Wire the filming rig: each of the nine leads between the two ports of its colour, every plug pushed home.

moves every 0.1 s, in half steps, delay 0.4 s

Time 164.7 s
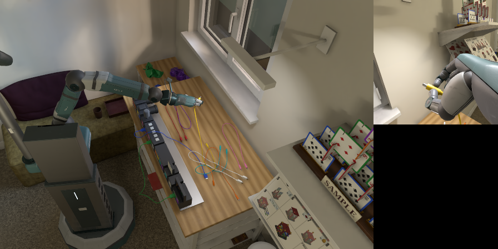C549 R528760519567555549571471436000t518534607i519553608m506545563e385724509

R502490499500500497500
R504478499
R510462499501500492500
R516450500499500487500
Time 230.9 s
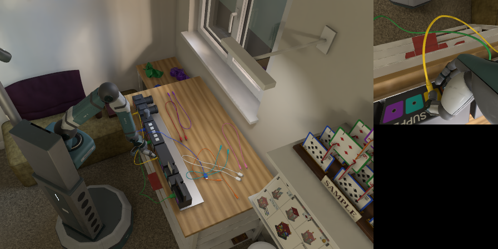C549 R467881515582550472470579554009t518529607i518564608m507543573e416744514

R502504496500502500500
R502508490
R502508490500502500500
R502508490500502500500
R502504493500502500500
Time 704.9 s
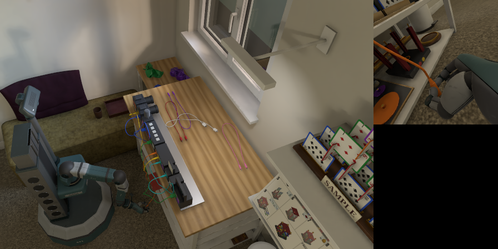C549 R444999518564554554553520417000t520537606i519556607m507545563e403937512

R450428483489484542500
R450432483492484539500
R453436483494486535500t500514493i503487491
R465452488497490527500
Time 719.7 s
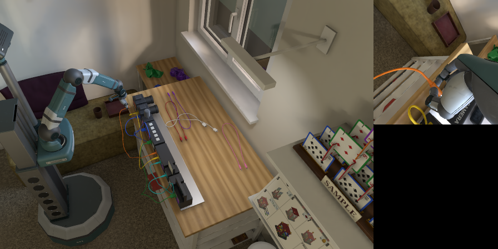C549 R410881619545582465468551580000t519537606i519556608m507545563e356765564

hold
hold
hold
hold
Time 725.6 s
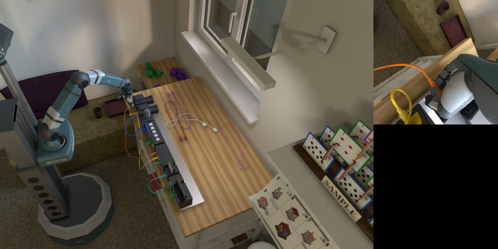C549 R419882623546581463458556571000t519537606i519556608m507545563e362774569

R504494505506494495500
R504494505508496493500
R504494505508496493500
hold
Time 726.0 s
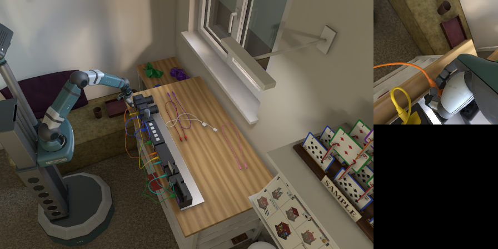C549 R419882623551580468456556570000t519537606i519556608m507545563e361772568

hold
R505494506497502503500
R507494505494504508500
R508494506495504507500
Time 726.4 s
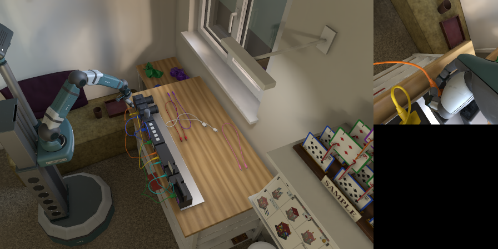C549 R419882624555579473456555571000t519537607i519556608m507545563e360770567

R509494508
R511494506502502499500
R511496506
R511496506
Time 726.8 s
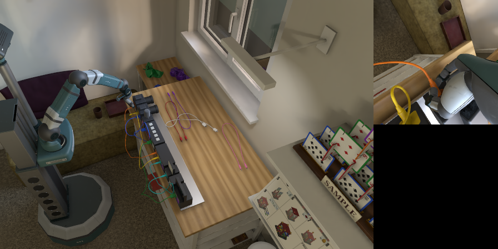C549 R419882623553579470455556570000t519537607i519556608m507545563e361771567

R512496508
hold
Rt501522484i505479485
hold
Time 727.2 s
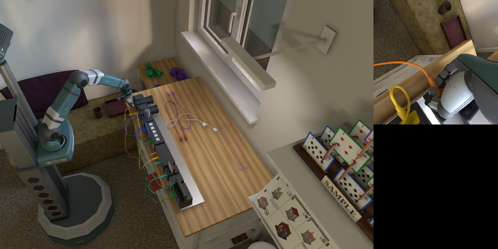C549 R420882624552580469456556570000t520537607i519556608m507545563e361772568

hold
hold
R512496505
hold
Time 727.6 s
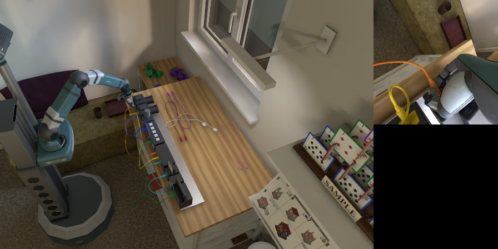C549 R420882624552580469456556570000t520537606i519556608m507545563e362773568

R514496507
hold
R514496507
hold
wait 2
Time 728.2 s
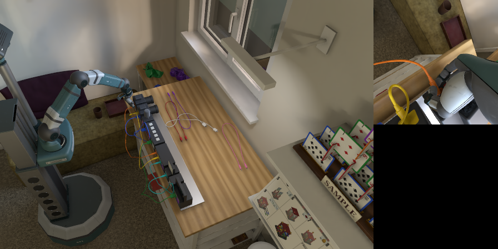C549 R420882624552580469456556570000t522538606i519556608m507545563e362773568

R514494507
hold
R514492507
hold
R511494504
hold
R510494505
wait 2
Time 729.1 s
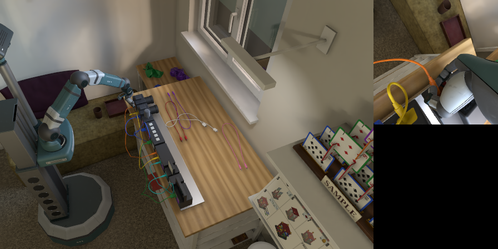C549 R421882624552580469456556570000t522538606i518556608m507545563e362773568

Rt499511494i502488493
R508494503t500501500i500499500
R503494500t500498500i499502500
R496496498500500500500t500496500i495503499
R490490501500498500500t498489500i497508499m500499503
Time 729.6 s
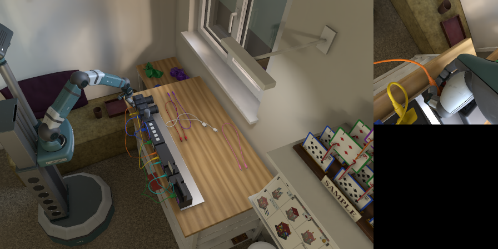C549 R421882624552580469456556570000t522538606i519556608m507545563e362773568

R484480503t496489500i497510498m500499506
R477468501500496500500t496493500i498507499
R473458497500496500500t497498500m499500506
R468448488i500499500m499500505
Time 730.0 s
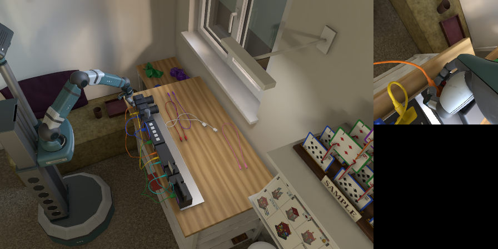C549 R421881625552580469456556570003t523535606i519560609m507545563e362772568

R466444474500502500500t499500500m500499505
R477452446504510499500t499500500
R491462420507522499500
R505472397507530499500m500500501
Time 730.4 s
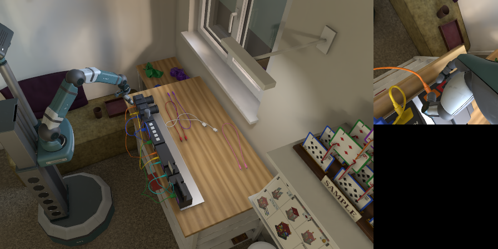C549 R416873624553580471454556569015t519526606i517568607m506544570e358768565

R515480383507534499500
R519484377507536499500
R519486374506536498500
R519486374504538499500
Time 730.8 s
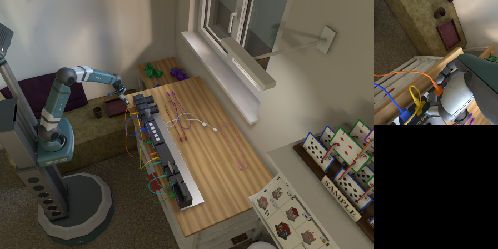C549 R412864611551580468463554576014t518527606i517567607m507543574e351757555

R519484374504538499500
R522484374506540498500
R522484371506542498500
R524484370506542498500
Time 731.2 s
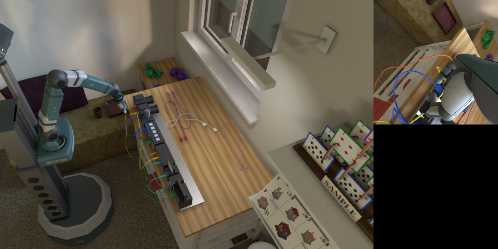C549 R415860585542581460485550585014t517527606i517567607m506543574e346749540

R523486368505542496500
R521484367505544496500
R523484365505546496500
R523484365505546496500
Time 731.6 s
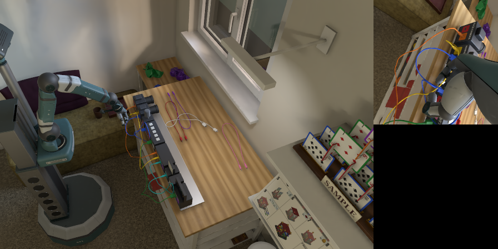C549 R418857558530583453513546588014t517527606i517567607m506543574e340745529

R523484365505546496500
R521484364503544495500
R520484362503544495500
R519484364503544495500
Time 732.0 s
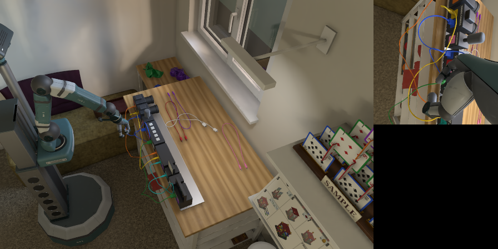C549 R421854532516584448542541581014t517527606i517567607m506543574e335743522

R519484364502544493500
R519486364502542493500
R517484362502540493500
R517484365502538493500
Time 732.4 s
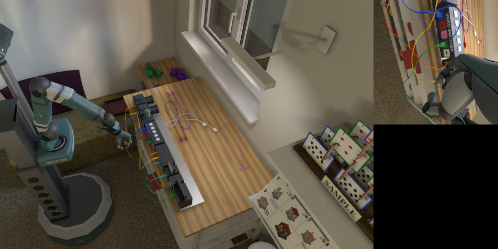C549 R425851505501586448568537563014t517527606i517567607m506543574e335743517

R515484369502536493500
R513486379501532492500
R511488392499526493500
R507492420499520496500
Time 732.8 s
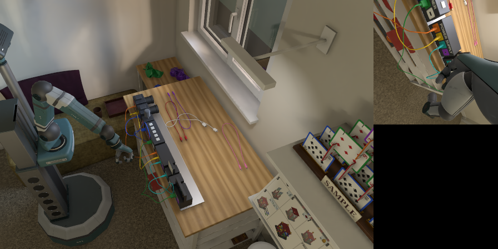C549 R428848478490587452586532540014t517527606i517567607m506543574e339744512

R505494448500512497500
R503496473499506498500
hold
R499500496
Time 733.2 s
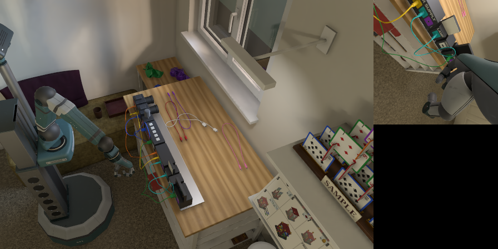C549 R430845457484588456594528522014t517527606i517567607m506543574e344747505

hold
hold
hold
R500496500
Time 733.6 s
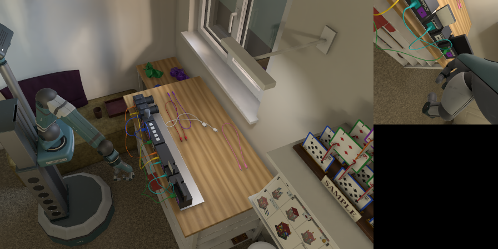C549 R431844450483589457595526517014t517527606i517567607m506543574e346747503

R500486500e500484500
R500470500e502468499
R500458500e500458500
R501450502e497456503
R501450502e497456503
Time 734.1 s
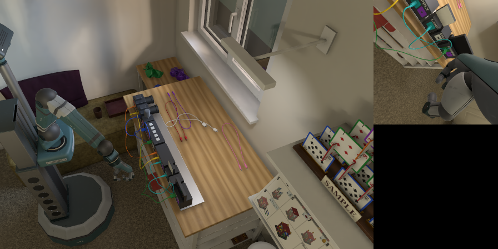C549 R431844450483588457595527517014t517527606i517567607m506543574e345747503

R500452500e498456501
R500458500e500458500
R500458500e500458500
R500460500e500458500
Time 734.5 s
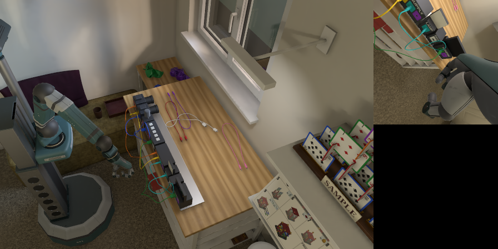C549 R431834450483588457595526517014t517527606i517567607m506543574e345739503

R500458500e500458500
R500460500e500458500
R500464500e502460499
R500476500e506464498
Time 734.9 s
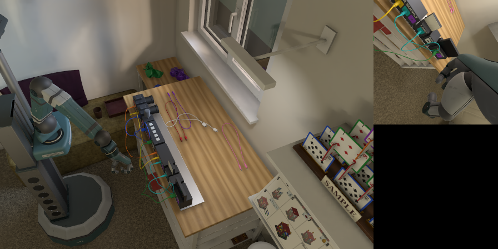C549 R431825450483588457595526517014t517527606i517567607m506543574e345730503

hold
hold
hold
hold
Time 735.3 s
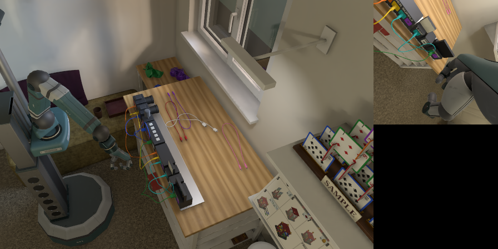C549 R431816450483588457595526517014t517527606i517567607m506543574e345721503

hold
Ri500500501
Rt500497505i499505507
Rt500486514i497517515
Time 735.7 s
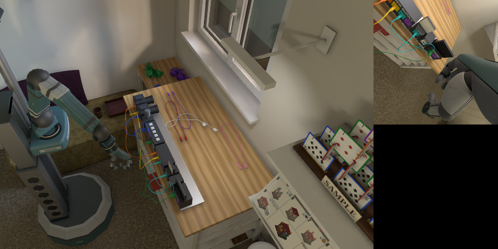C549 R431816450483588457595526517014t517527606i517567607m506543574e346719503

Rt502474518i498531516
Rt499468512i499529509
Rt499474503
Rt497486498i501509498
Rt498494499
hold
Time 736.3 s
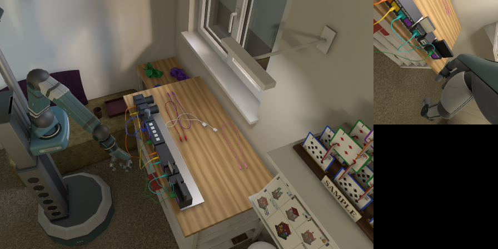C549 R431816450483588457595526517027t518519616i515578620m506543574e346719503

hold
hold
hold
B502500500
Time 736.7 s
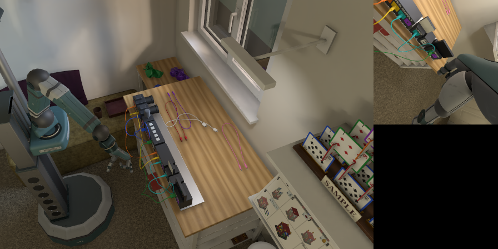C549 R431816450483588457595526517070t516489623i515605624m506543574e346719503

B510500500
B522500500
B535500500
B545500500
B554500500
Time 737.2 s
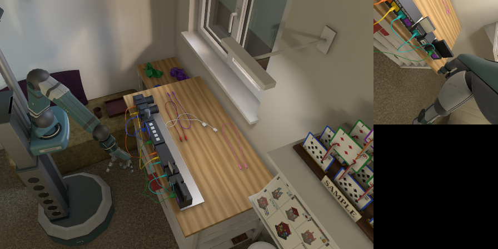C549 R431816450483589457595526517072t515488623i515606624m506543574e346719503

B560500500
B564500500
B563500500
B561500500
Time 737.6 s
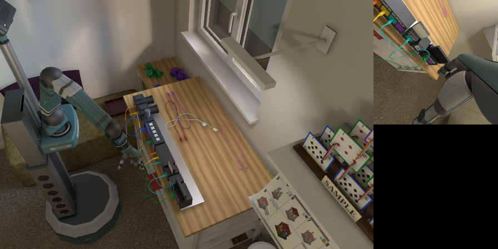C549 R447816455483589457595526517072t515488623i515606624m506543574e359719507

B555500500
B547500500
B537500500
B525500500
